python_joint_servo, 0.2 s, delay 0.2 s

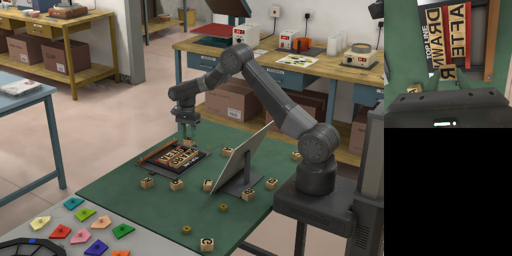R joints 1 61 56 6 70 -94, 686 -52 85, -10 11 -99, 99 1 -10, 41. Torso joints 533. Base. Camera -433 1418 1024, 54 -72 -43, -81 -59 -2
arm.servo_j([0.017, 1.058, 0.970, 0.112, 1.219, -1.636])
arm.gripper.move(0.041)
torso.move(0.533)
base.move(0.000, 0.000, 0.000)

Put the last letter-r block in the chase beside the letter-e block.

arm.servo_j([-0.003, 1.124, 0.846, 0.112, 1.274, -1.595])
arm.gripper.move(0.030)
